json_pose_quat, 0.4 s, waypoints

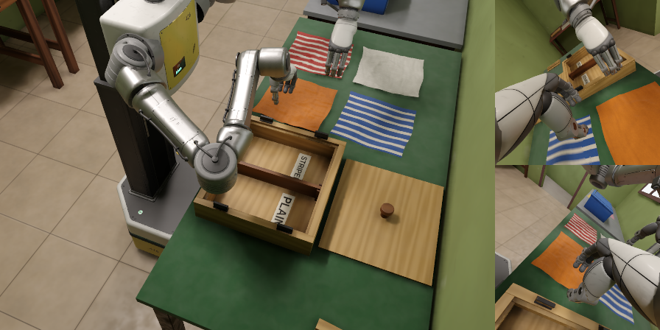R 446 32 161, 1 0 -100, 5 100 0, 46, tips 14 20 134, 25 82 135, 6 82 135, -11 82 131. L 576 170 215, 0 0 -100, -11 99 0, 50, tips 13 -18 134, 25 -84 135, 6 -84 135, -11 -84 131. Base. Camera 728 -970 1064, -23 59 -77, 93 37 1
{"right": {"position": [0.446, 0.032, 0.161], "rotation": [0.003, 0.023, 1.000, -0.002], "gripper": 0.046, "thumb": [0.014, 0.020, 0.134], "index": [0.025, 0.082, 0.135], "middle": [0.006, 0.082, 0.135], "ring": [-0.011, 0.082, 0.131]}, "left": {"position": [0.576, 0.170, 0.215], "rotation": [0.001, -0.053, 0.999, 0.000], "gripper": 0.050, "thumb": [0.013, -0.018, 0.134], "index": [0.025, -0.084, 0.135], "middle": [0.006, -0.084, 0.135], "ring": [-0.011, -0.084, 0.131]}, "base": [0.000, 0.000, 0.000]}

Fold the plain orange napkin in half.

{"right": {"position": [0.447, 0.032, 0.161], "rotation": [0.002, 0.023, 1.000, -0.002], "index": [0.025, 0.082, 0.136], "middle": [0.007, 0.082, 0.136]}, "left": {"position": [0.586, 0.139, 0.215], "rotation": [0.001, -0.053, 0.999, -0.001], "thumb": [0.014, -0.018, 0.134], "middle": [0.006, -0.083, 0.135]}, "base": [-0.010, 0.028, 0.000]}
